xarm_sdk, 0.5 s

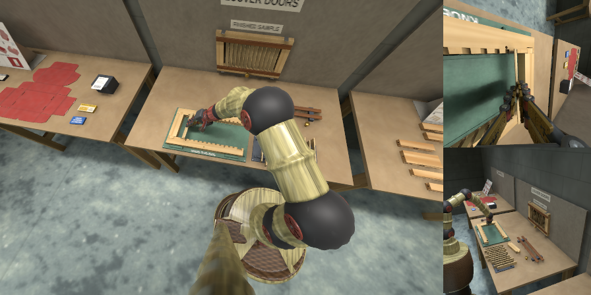R 491 491 70, 5 71 -70, 0 70 71, 5. Base. Head 11 66. Camera 35 207 846, 40 7 -91, 19 -98 0
arm.set_servo_cartesian([490.7, 491.0, 69.7, 134.7, 2.0, 178.3])
arm.set_gripper_position(32)
base.move(0.0, 0.0, 0.0)
head.move(10.7, 65.9)

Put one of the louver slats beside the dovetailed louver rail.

arm.set_servo_cartesian([489.7, 507.9, 53.9, 134.3, 1.6, 178.8])
arm.set_gripper_position(2)
